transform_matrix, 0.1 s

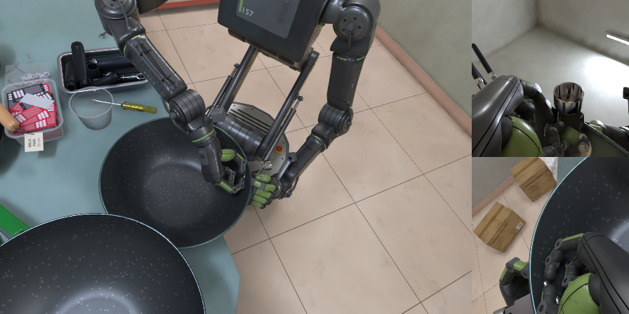R 463 174 80, -43 74 -52, 89 25 -38, 0, tips 18 35 105, 24 56 108, 7 44 68, -10 40 61, -21 39 55. L 467 173 84, 43 -79 44, -54 -61 -58, 0, tips 19 -36 105, 21 -57 106, 6 -44 64, -10 -43 57, -22 -41 52. Camera 849 244 750, -53 -15 -83, -48 86 16
right matrix: 0.152 0.890 -0.430 0.463 0.622 0.251 0.741 0.174 0.768 -0.380 -0.516 0.080; gripper: 0.000; thumb: 0.018 0.035 0.105; index: 0.024 0.056 0.108; middle: 0.007 0.044 0.068; ring: -0.010 0.040 0.061; little: -0.021 0.039 0.055
left matrix: -0.729 -0.536 0.426 0.467 -0.010 -0.613 -0.790 0.173 0.685 -0.580 0.441 0.084; gripper: 0.000; thumb: 0.019 -0.036 0.105; index: 0.021 -0.057 0.106; middle: 0.006 -0.044 0.064; ring: -0.010 -0.043 0.057; little: -0.022 -0.041 0.052

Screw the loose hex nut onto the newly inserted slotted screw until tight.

right matrix: 0.149 0.890 -0.431 0.460 0.622 0.254 0.740 0.178 0.768 -0.378 -0.516 0.078; thumb: 0.019 0.048 0.100; index: 0.021 0.045 0.101; middle: 0.006 0.044 0.066; ring: -0.010 0.040 0.059; little: -0.021 0.039 0.053
left matrix: -0.733 -0.534 0.421 0.469 -0.009 -0.612 -0.791 0.168 0.680 -0.584 0.443 0.088; thumb: 0.020 -0.053 0.095; index: 0.022 -0.042 0.098; middle: 0.006 -0.044 0.065; little: -0.021 -0.041 0.052
